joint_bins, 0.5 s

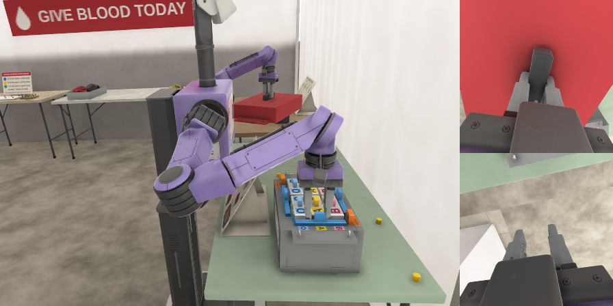R joints 146 107 50 120 -39 -142 -16, 361 -459 318, 0 0 -100, 100 -1 0, 36. L joints 91 112 112 110 -24 -146 119, 294 560 404, 0 1 -100, 88 -48 -1, 24. Torso joints 780. Base. Camera 215 -1118 724, -8 93 -36, 100 7 -5

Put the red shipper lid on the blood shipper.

128 128 128 128 128 128 128 97 128 85 129 147 132 134 113 0 128 128 128 128
